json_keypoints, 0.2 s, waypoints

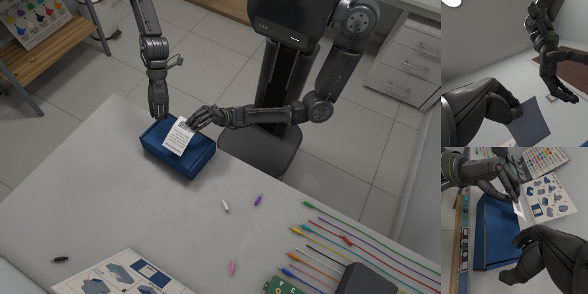R 502 -234 933, 4 -15 -99, 74 67 -7, 54, tips 13 6 104, 18 73 105, 3 73 106, -11 73 102, -23 73 92. L 520 -111 959, 90 -42 -8, -6 6 -100, 0, tips 14 -33 104, 18 -42 105, 4 -41 104, -10 -40 101, -23 -40 92. Base. Camera 945 229 1740, -44 -23 -86, -51 86 3
{"right": {"points": [497.3, -216.1, 1051.7, 474.9, -259.2, 935.8, 530.0, -209.4, 930.6], "thumb": [12.7, 6.0, 104.3], "index": [18.0, 73.2, 105.5], "middle": [3.0, 72.9, 105.7], "ring": [-10.7, 73.4, 102.3], "little": [-22.8, 72.9, 91.7]}, "left": {"points": [411.3, -60.8, 968.7, 519.2, -110.7, 949.3, 520.4, -111.9, 969.3], "thumb": [13.5, -33.3, 103.9], "index": [17.7, -42.0, 105.5], "middle": [4.4, -41.2, 104.1], "ring": [-9.7, -39.9, 101.1], "little": [-23.1, -39.7, 91.9]}, "base": [0.0, 0.0, 0.000]}

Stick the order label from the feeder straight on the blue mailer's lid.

{"right": {"points": [497.2, -216.3, 1051.6, 474.9, -259.5, 935.8, 530.0, -209.7, 930.5], "thumb": [12.7, 5.9, 104.3], "index": [18.1, 73.3, 105.5], "ring": [-10.7, 73.6, 102.3], "little": [-22.8, 72.4, 91.7]}, "left": {"points": [404.2, -91.9, 963.7, 511.1, -140.8, 937.5, 513.5, -142.0, 957.3], "thumb": [15.8, -45.6, 99.0], "index": [16.8, -33.2, 101.8], "middle": [4.3, -35.9, 100.9], "ring": [-9.7, -39.7, 101.0]}, "base": [0.1, 0.2, 0.000]}
